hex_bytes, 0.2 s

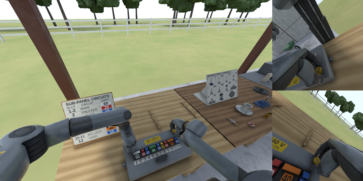R 263 632 366, 1 100 0, -16 0 99, 31, tips 17 23 123, 26 70 125, 6 71 125, -13 41 62. L -50 631 262, -1 100 1, -53 -1 85, 31, tips 17 -23 123, 26 -70 124, 6 -70 125, -13 -41 61. Base. Camera 706, 0 61 79, 100 0 0

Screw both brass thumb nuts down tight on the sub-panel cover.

7FD8017F77FC80D434AB18008008008008008008008008008038038218037F48007FD80233EAB3800800800800800800800800800801806818800800800
